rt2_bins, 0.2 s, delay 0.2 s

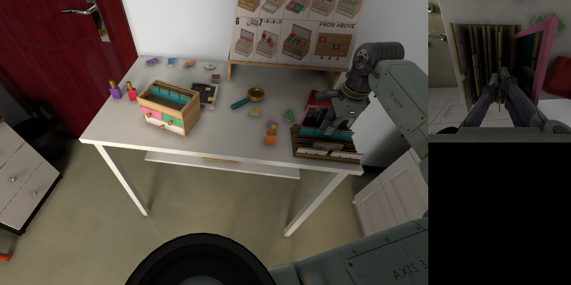R 625 -440 59, 7 -2 -100, 95 -30 7, 2. Base. Camera 232 -12 542, 63 -10 -77, -16 -99 0

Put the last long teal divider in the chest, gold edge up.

0 131 137 156 128 128 126 255 128 128 128
